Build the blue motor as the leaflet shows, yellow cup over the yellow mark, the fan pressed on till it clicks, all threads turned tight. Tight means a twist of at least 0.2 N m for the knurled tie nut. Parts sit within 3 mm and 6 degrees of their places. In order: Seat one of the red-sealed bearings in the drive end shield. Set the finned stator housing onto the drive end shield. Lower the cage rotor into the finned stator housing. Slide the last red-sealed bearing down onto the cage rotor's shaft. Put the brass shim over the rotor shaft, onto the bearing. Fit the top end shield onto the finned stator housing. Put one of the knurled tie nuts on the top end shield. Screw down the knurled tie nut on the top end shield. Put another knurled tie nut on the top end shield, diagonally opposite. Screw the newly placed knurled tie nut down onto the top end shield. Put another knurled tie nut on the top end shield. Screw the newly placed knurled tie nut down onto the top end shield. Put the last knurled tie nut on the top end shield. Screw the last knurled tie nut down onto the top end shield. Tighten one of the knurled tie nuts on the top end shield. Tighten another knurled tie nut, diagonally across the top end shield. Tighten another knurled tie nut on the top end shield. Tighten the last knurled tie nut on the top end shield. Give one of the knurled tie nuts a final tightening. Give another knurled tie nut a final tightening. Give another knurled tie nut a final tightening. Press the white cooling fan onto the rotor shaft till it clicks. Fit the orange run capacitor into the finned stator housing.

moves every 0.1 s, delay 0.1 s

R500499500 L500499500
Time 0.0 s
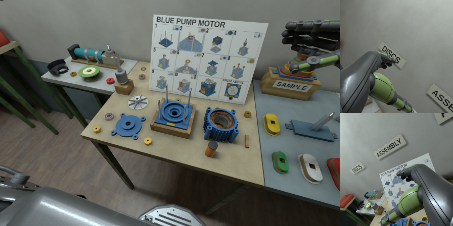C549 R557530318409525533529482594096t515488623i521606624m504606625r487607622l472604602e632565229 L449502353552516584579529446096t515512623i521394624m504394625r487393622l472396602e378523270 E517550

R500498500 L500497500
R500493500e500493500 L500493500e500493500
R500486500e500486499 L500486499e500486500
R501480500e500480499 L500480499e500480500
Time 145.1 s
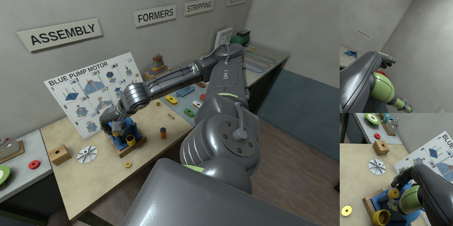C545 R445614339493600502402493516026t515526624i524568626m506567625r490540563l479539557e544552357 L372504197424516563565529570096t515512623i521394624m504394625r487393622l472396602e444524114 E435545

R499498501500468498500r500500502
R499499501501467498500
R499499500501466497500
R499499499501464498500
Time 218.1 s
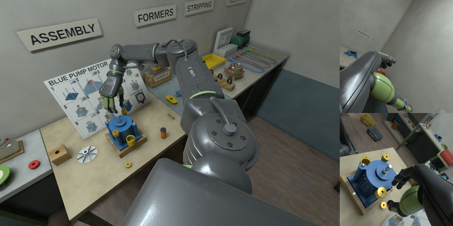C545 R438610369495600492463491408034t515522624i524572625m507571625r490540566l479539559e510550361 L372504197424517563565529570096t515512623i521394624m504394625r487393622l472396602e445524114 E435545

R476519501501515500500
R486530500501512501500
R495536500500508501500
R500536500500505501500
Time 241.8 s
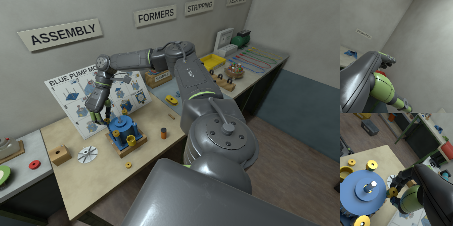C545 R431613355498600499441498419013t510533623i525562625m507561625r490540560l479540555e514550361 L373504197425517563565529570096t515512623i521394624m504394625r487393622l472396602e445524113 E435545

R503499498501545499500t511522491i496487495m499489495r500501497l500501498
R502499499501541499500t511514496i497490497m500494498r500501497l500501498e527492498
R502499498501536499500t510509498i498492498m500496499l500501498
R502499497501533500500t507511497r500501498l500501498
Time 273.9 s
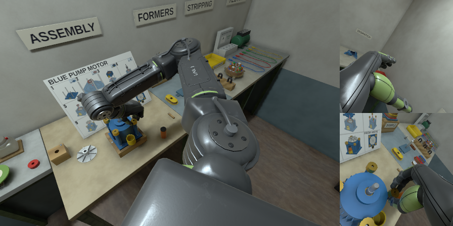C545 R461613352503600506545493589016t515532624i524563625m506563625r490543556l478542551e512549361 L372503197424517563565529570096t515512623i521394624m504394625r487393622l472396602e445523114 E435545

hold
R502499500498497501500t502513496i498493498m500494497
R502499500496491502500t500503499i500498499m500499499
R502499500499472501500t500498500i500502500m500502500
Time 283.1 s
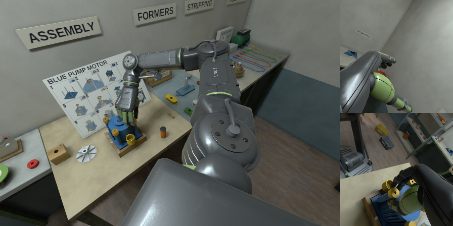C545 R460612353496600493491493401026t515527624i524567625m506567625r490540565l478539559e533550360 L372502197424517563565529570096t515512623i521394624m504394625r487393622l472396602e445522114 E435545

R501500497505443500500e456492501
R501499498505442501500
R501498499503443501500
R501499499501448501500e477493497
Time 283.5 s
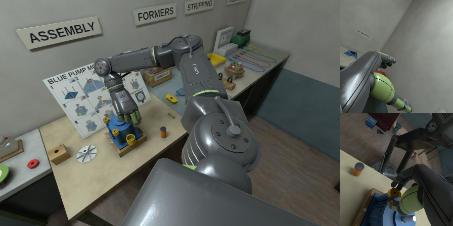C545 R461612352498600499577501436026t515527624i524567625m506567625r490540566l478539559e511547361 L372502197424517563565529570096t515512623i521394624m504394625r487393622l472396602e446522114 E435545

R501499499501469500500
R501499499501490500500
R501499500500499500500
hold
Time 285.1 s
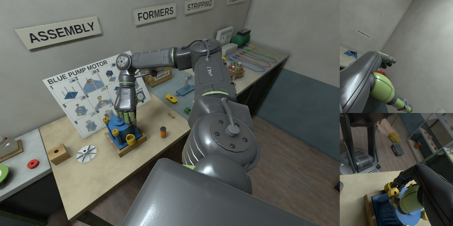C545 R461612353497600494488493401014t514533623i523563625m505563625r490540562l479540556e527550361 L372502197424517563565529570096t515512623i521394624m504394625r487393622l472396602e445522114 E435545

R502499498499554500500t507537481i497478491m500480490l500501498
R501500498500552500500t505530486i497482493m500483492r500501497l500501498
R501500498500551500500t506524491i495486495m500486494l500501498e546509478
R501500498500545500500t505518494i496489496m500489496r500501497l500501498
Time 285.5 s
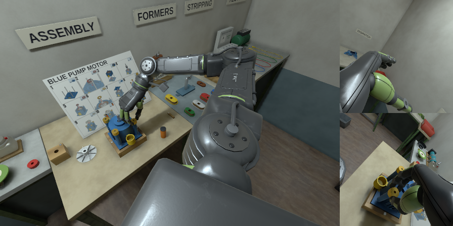C545 R461612353492600496421491440014t514533623i526562625m506563625r490541559l478541553e550553355 L372502197424516563565529570096t515512623i521394624m504394625r487393622l472396602e445522114 E435545

R501500498500539500500t505515496i497490497m500491497l500501498
R501500499500535500500m500490496r500501498e519503487
R500500499500533500500t505520494i497487496m499488495
R500500498500533500500t505523491i497485495m499486494r499502499
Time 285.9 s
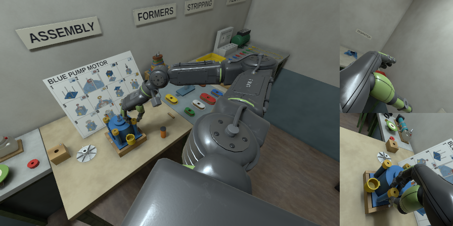C545 R461612353491600500401491493016t515532624i525563626m506563625r490542556l478542551e563556348 L372502197424516563565529570096t515512623i521394624m504394625r487393622l472396602e445522114 E435545

R500500498501533499500t505524491e503506498
R500500499500533499500i497485494m500487494
R500500499500536500500t505525490i496484494m500486494
R500500499500539500500t505525490
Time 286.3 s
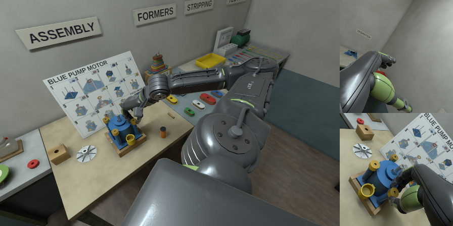C545 R461612353492600503409492541015t515532624i525563626m505562625r490543556l478542551e564557347 L372502197424516563565529570096t515512623i521394624m504394625r487393622l472396602e445522114 E435545

R499500499500542500500
R499500499501546499500t505526489i497483493m500486493
R499500500500550499500
R499500500500554499500t504525490i497483494m500487494
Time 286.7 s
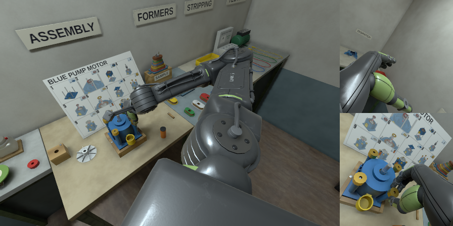C545 R461613352495600506452492587015t516532624i524564626m505562625r490543556l478542551e549554355 L372502197424516563565529570096t515512623i521394624m504394625r487393622l472396602e445522114 E435545

R499500501499556499500t504527489i497483494e425484513
R499500501497556499500t504530487i497481493m500486493
R500499501497549499500i498482493e454491501
R500499501498529499500t503529487m501487494
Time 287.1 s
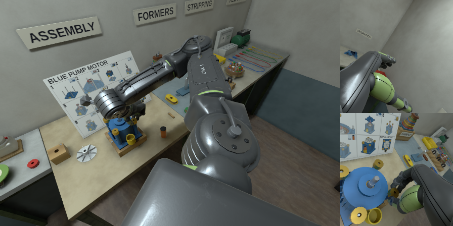C545 R461612352500600503537497593015t516532624i524563625m505561624r490543556l478542551e517547361 L372502197424517563565529570096t515512623i521394624m504394625r487393622l472396602e446522115 E435545

Rt503528488
Ri496484494m501488494
Rt503527489
Rt502518494i498490497m500492497
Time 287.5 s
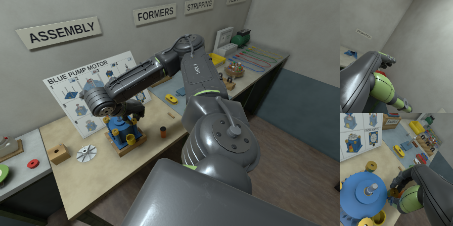C545 R461613352500600502545498589015t516531624i524562625m506561625r490543556l478542551e514547361 L372502197424516563565529570096t515512623i521394624m504394625r487393622l472396602e445522114 E435545

R500499500500496500500t500504499i501497499m500498499
R500499500501487500500t500499500i501501500m500501500
R501500500503468499500t500497500i500503500m500503500
R501500500504451499500t500497500i500504500m500504500
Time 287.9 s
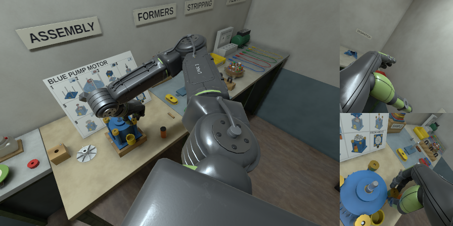C545 R461612352501600503532497595019t515529624i525564625m506563625r490543556l478542551e516547361 L372502197424517563565529570096t515512623i521394624m504394625r487393622l472396602e445522114 E435545

R502500499502444500500
R503499499501444500500t500499500
R503499500500446501500t500499500r500499502l500499501
R502499500500449501500i499500500r500498506l501498505
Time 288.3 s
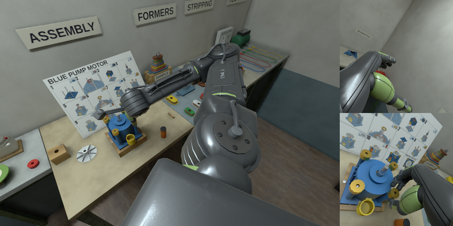C545 R461613352497600506453493588025t516527624i525567625m506566625r490543556l478542551e540551358 L372502197425517563565529570096t515512623i521394624m504394625r487393622l472396602e445522114 E435545

R501499500500455501500m500501500r500499504l500498504
R501499501500461501500i499500500r501497504l501498504
R500499501499464501500r501498504l501499504
R500500501499466500500
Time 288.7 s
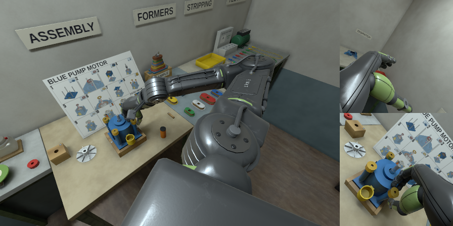C545 R461612353492600504409492541026t515526624i524567625m506567625r490540561l478539555e561556349 L372502197424516563565529570096t515512623i521394624m504394625r487393622l472396602e445522114 E435545

R500500502500467500500r500500502l500501503
R500499502500467501500r499500502l500500502
R500499501500466501500
R500499500500464500500
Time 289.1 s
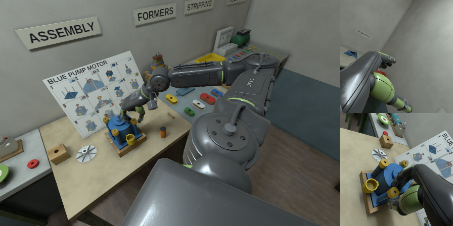C545 R461612353491600500401491487026t515526624i524567625m506567625r490539565l479539559e562554348 L372502197424516563565529570096t515512623i521394624m504394625r487393622l472396602e445522114 E435545

R499499499500463500500r500501501
R499499499500459501500
R499499500500452500500
R498499500500446500500
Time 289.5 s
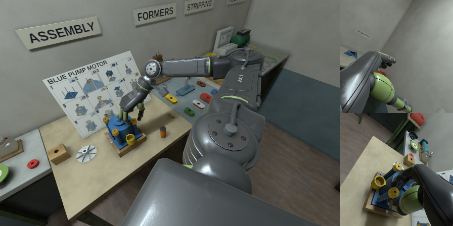C545 R461612353492600496427491432026t515526624i524567625m506568625r490540566l479539560e550553355 L372502197424516563565529570096t515512623i521394624m504394625r487393622l472396602e445522114 E435545

R498499500500443500500e442491519 Le500500500
R498500499500442500500
R498498499503442500500
R500499497505442500500
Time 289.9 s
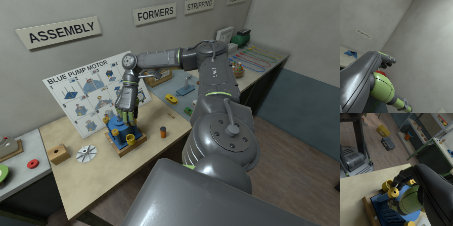C545 R460612353496600492493492401026t515526624i524567625m506568625r490540566l479539560e532551360 L372502197424517563565529570096t515512623i521394624m504394625r487393622l472396602e445522114 E435545

R501499497506442501500e457492501
R501500498505443501500
R501499499503443501500
R501499499501450500500e478493497
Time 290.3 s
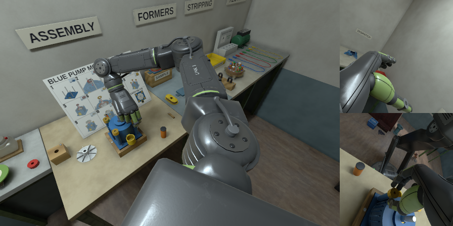C545 R461612352498600498571500429026t515526624i524567625m506568625r490540566l479539560e513548361 L372502197424517563565529570096t515512623i521394624m504394625r487393622l472396602e446522114 E435545

R500499499501471500500
R501499500501491500500
hold
hold
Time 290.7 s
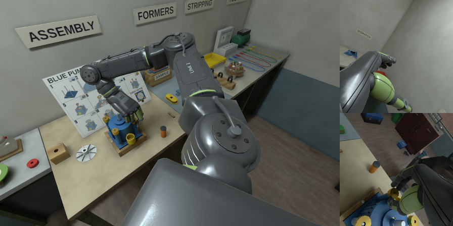C545 R461611352498600499592501460026t515526624i524567625m506568625r490540566l479539560e508545360 L372501197424517563565529570096t515512623i521394624m504394625r487393622l472396602e446522114 E435545

R501499500500503500500t500504500i500495500m500495500
R501499499500506500500
R501499499500512500500i500495500
R501499500500521500500t499499500i499499500m500499500
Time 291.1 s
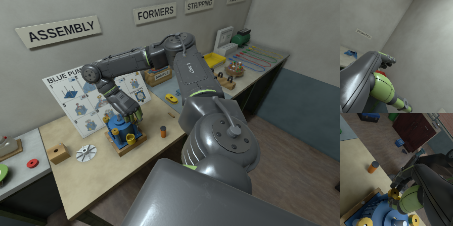C545 R461611352498600499587501451020t515529624i524563626m506564625r490540566l479539560e508546360 L372501197424517563565529570096t515512623i521394624m504394625r487393622l472396602e446522114 E435545

R501500500499535500500t502521493i498490497m500490496r500500499l500500499
R501500500498548499500t505541480i496479491m499480490r500500497l501500497
R501499501497554499500t507546473i496475488m499477487e530505502
R502499501496555499500t507546472i496475488m498477487r500500497
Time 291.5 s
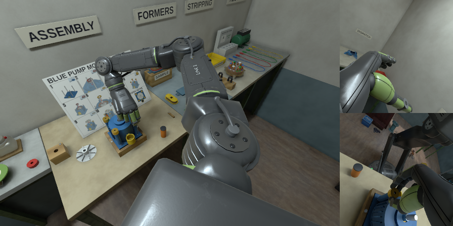C545 R461612353499600497549498413015t515532623i524562625m506563625r490540564l479539558e514548361 L372501197425517563565529570096t515512623i521394624m504394625r487393622l472396602e446522114 E435545

R502499500496555500500t508548470i496472487m500475486r500500497l501501497
R502499499497555500500t506545473
R503499499499555500500t505542476i497473488m499477488r500500497
R502499498500555501500t503536481i496478491m500481490r500501497l500500498
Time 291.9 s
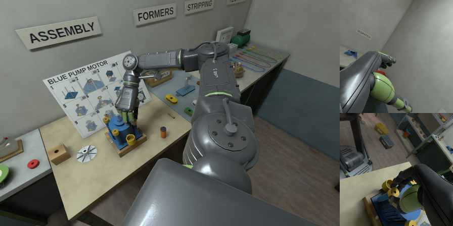C545 R461612353496600493468492406014t516533623i524563625m505562625r490540561l479540555e533551360 L372502197424517563565529570096t515512623i521394624m504394625r487393622l472396602e445522114 E435545

R501499498500552501500t502529487i498482493m501485493l500500498
R501500499500550500500t499523491i500485495m502489495r500501497l500500498e545508478
R501500498500544500500t499520493i498487496m500489495l500501498
R501500498500538501500t499516495i497489497m500490496r500501498
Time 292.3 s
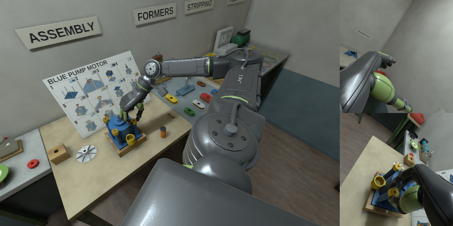C545 R461612353491600498408491461016t515532623i525563625m506563625r490541557l479540552e558554351 L372502197424517563565529570096t515512623i521394624m504394625r487393622l472396602e445522114 E435545

R500500499500534500500
R500500500500533500500t502520494i497488496m499487495r499501499l500501499e512501491
R500500500500533500500t503523492i497486495m499486494r499502499
R500500500500533500500t504526490i497485494m499485493e503504497
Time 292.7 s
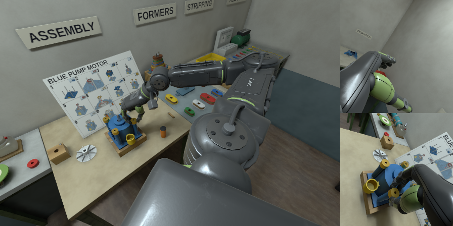C545 R461612353491600501400491504016t514532624i524562626m506563626r490542556l478541551e563554348 L372502197424516563565529570096t515512623i521394624m504394625r487393622l472396602e445522115 E435545

R500500500500534500500
R500500500500536500500t504524490
R500500500500539500500t503525490
R500500500500542500500t503527489i497483494m500484493
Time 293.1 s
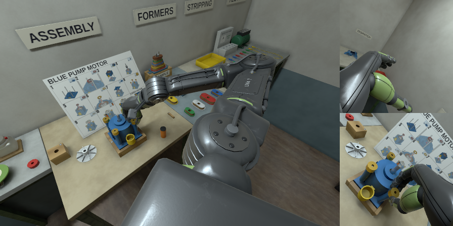C545 R461612352493600504415492552015t515533624i524563626m505563625r490543556l478542551e562555349 L372502197424516563565529570096t515512623i521394624m504394625r487393622l472396602e445522114 E435545

R499500500500547500500t503529488i497481493m500483492
R499500501500551500500t503528488i497482493e433489526
R499500501500554499500t503527489m500484493e425485521 Le500499499
R500500501499556499500t503526489i497484494m501486493
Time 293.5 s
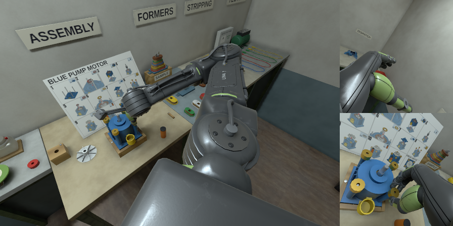C545 R461613352497600506470493595015t515532624i525562625m505562625r490543556l478542551e542553358 L372502197424516563565529570096t515512623i521394624m504394625r487393622l472396602e445523114 E435545

R500499502498557499500t503525491i497485495m501487494e439490506
R501499502497550500500t503524491i497486495
R501499501498528500500t503523492i497488496m499488495
R501499500499509500500t503522492i497489496m499489495
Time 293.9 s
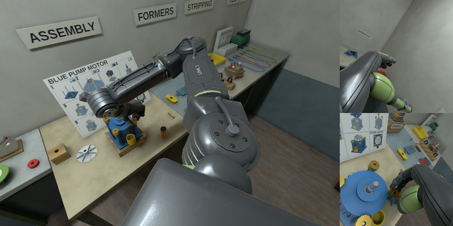C545 R461613352501600503543497590016t515531624i525561625m506562625r490543556l478542551e517548361 L372502197424517563565529570096t515512623i521394624m504394625r487393622l472396602e446522114 E435545

Rt503519493i497490496m500490495
Rm500491496
Rt501512497i499493498m500494498
R501499500500497500500t500503500i500498500m500499500
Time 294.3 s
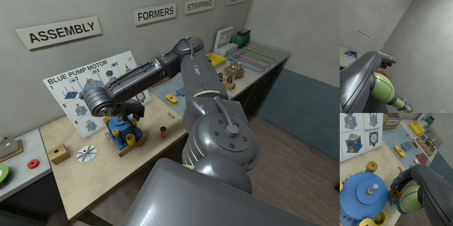C545 R461613352501600502545498589016t515531624i524562625m506562625r490543556l478542551e514548361 L372502197424517563565529570096t515512623i521394624m504394625r487393622l472396602e446522114 E435545

R501499500501487500500t500499500i501501500m500502500
R501500499502468500500t500497500i500503500m500504500
R502500499503451499500t499497500i500504500m500504500e543502498
R503500499503444500500t499497500
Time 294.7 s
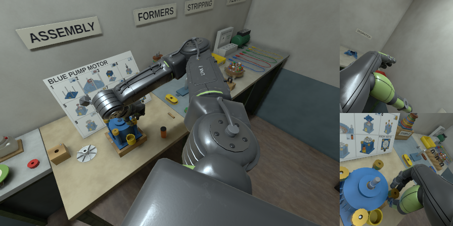C545 R461613352500600506503494600023t515527624i524565626m506566625r490543556l478542551e525549361 L372502197425517563565529570096t515512623i521394624m504394625r487393622l472396602e446522114 E435545

R503499499501444501500i500502500
R502499499500446501500i500501500r500498504l500499503
R501499500500449501500r500499504
R501499501500455501500r500498507l501498506
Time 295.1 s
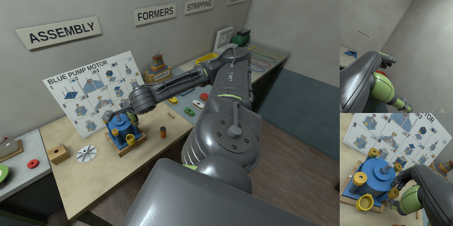C545 R461613352495600506437493577026t515526624i524567626m506567626r490542557l478541552e548553356 L372502197425516563565529570096t515512623i521394624m504394625r487393622l472396602e445522114 E435545

R501499501500461501500t500501500r500500504l501499503
R500499501500463501500r500500503l500500502
R500499501499465501500i499500500r500500502l500500502e511501492
R500499502499467501500r500500502l501499503
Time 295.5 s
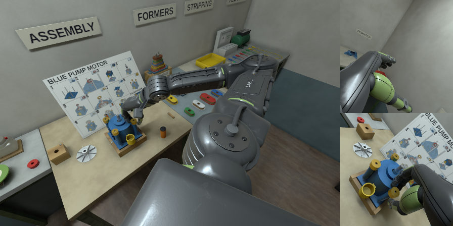C545 R461613353492600502403492523025t515526624i524567626m506567626r490541563l478540556e564556347 L372502197424516563565529570096t515512623i521394624m504394625r487393622l472396602e445522114 E435545

R499499502500467501500
R499499501500467500500r500500501
R499499500500465500500r500499501l500500501
R499499500500462501500
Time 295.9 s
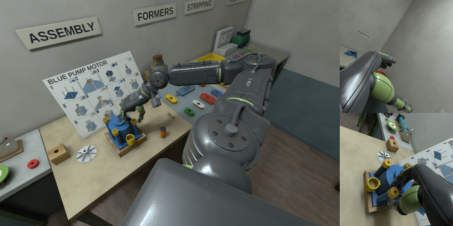C545 R461612353491600499402491481025t515527624i523567626m506567626r490541565l479539559e562555348 L372502197424516563565529570096t515512623i521394624m504394625r487393622l472396602e445522114 E435545

R499499500500459501500r500499501
R499499500500452500500
R499499499500446500500
R498499499500443500500e443491518
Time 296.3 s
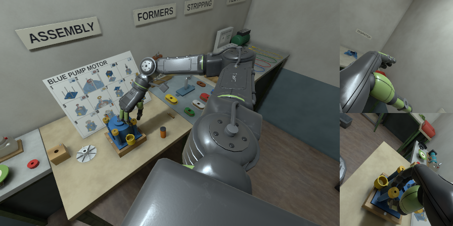C545 R461612353493600494443491419025t515527624i523567626m506567626r490540566l479539560e544553357 L372502197424516563565529570096t515512623i521394624m504394625r487393622l472396602e445522114 E435545

R499500499501442500500
R499499499503442500500e442490509 Le500501500
R500499498505442500500
R500498498506442501500
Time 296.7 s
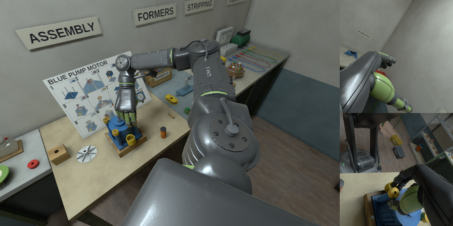C545 R460613353497600494514494401025t515527624i523567626m506567626r490540566l479539560e526550361 L372502197424517563565529570096t515512623i521394624m504394625r487393622l472396602e446522114 E435545

R501499498505443501500e463494499
R501499498503443501500
R501499499502450500500
R501499499501471500500e487495498
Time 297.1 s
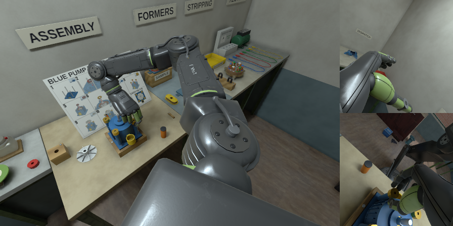C545 R461612352497600498584501445025t515527624i523567626m506567626r490540566l479539560e511547361 L372502197424517563565529570096t515512623i521394624m504394625r487393622l472396602e446522114 E435545

R501499500
R501499500
hold
Rt500505500i500494500m500495500
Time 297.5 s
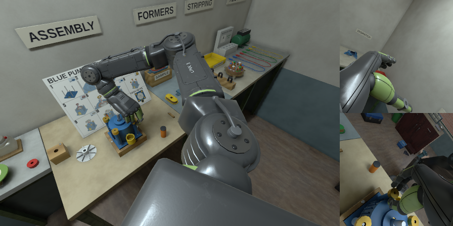C545 R461612352498600499591502459025t515527624i523567626m506567626r490540566l479539560e508545360 L372501197424517563565529570096t515512623i521394624m504394625r487393622l472396602e446522114 E435545

hold
Rt500505500m500495500
Rt501514496i499492497m500493497l500500499
R501499500500500500500t504533485i497483493m500484492r500500497l501501498
Rt506544476i496477490m499479488l501500497
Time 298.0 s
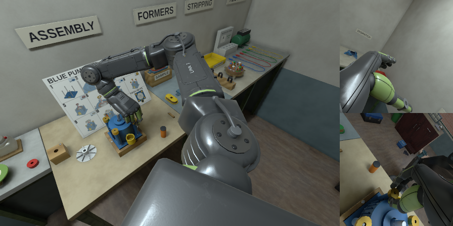C545 R461612352498600499591502459018t515530625i524563626m506563626r490540566l478539559e508545360 L372501197424517563565529570096t515512623i521394624m504394625r487393622l472396602e446522114 E435545

Rt505538480i497480492m499482490r500500497l501501497
Rt505536482r500500497
R501498498500501500500t504535483m502484492r500500497l501500498
R501499499500505500500t503532485i498482493m501485493l500500498
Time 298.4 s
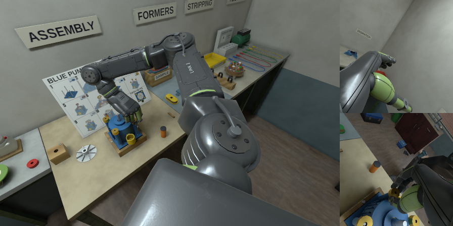C545 R461612352498600499591501459015t516532624i523563625m504562625r490540562l479540556e508545360 L372501197424517563565529570096t515512623i521394624m504394625r487393622l472396602e446522114 E435545

R501499500500513500500t502528487i498485494m501488494r500500497l500500498
R501499500500528500500t501523490i498488495m501490495l500500498
R501499500500541500500t501520492i498490496m500491496r500501497l500501498
R501499500498546499500t502520493l500501498e523504502
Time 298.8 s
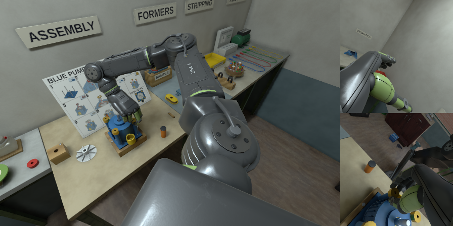C545 R461612353498600499575501434016t514532623i524562625m507563625r490540559l479540553e512547361 L372501197424517563565529570096t515512623i521394624m504394625r487393622l472396602e446522114 E435545

R501499500497547499500t504527489i497486495m499487494
R501500500496546499500t506534484i497482493m499483492r500501499l500501499
R501499500496546500500t506537482i497480492m499481491
R501499500497546500500t507540479i496478491m499479490r500501499l500501499
